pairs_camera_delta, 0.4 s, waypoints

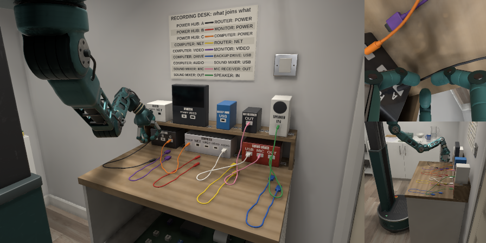R -164 91 1140, 11 91 40, -99 12 0, 20, tips 0 -18 137, 16 9 137, -15 9 136. Base. Camera 430, -2 -97 -26

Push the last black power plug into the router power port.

position x=-5 y=+6 z=-26 rotation rx=-0.2 ry=+0.0 rz=+0.0 grip=-1 thumb thumb_x=+0 thumb_y=-1 thumb_z=+0 index index_x=+0 index_y=+0 index_z=+0 middle middle_x=-1 middle_y=+0 middle_z=+0 | base forward=+0 left=+0 turn_left=+0.0
